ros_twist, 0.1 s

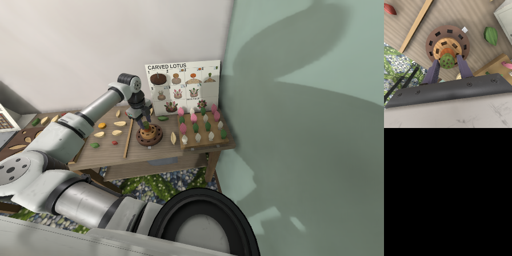R 648 318 906, 0 1 -100, 96 -28 0, 42. Base. Camera 247 13 1387, 64 10 -76, 16 -99 0

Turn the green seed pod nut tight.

twist: {linear: {x: 0.003, y: -0.003, z: 0.007}, angular: {x: 0.02, y: -0.04, z: 2.16}}
gripper: {position: 0.042}
cmd_vel: {linear: {x: 0.000, y: 0.000}, angular: {z: 0.00}}
